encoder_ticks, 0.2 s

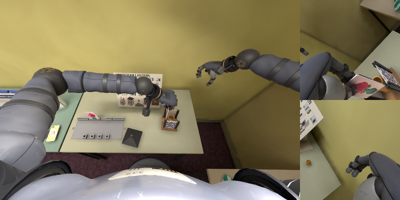R joints 85 63 -97 99 80 -43 9, 575 -281 291, 0 0 -100, 87 50 0, 55, tips 15 12 124, 24 82 126, 7 82 125, -10 40 66, -21 39 59. L joints 74 24 -98 106 68 -37 -11, 426 -84 228, 19 -10 -98, 8 99 -9, 0, tips 15 -41 124, 24 -53 125, 6 -53 125, -10 -42 56, -22 -42 51. Torso joints 786. Base. Camera 121 2 756, 55 2 -84, 4 -100 0
3019,2769,950,3179,2963,1557,2155,55,15,12,124,24,82,126,7,82,125,-10,40,66,-21,39,59,2892,2320,929,3257,2820,1626,1923,0,15,-41,124,24,-53,125,6,-53,125,-10,-42,56,-22,-42,51,786,0,0,2048

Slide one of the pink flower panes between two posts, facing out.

3019,2770,950,3179,2963,1557,2154,55,15,12,124,24,82,126,7,81,125,-10,40,66,-22,39,59,2888,2318,927,3253,2816,1630,1918,0,16,-54,119,22,-46,122,5,-47,122,-10,-42,56,-22,-42,50,786,0,0,2048
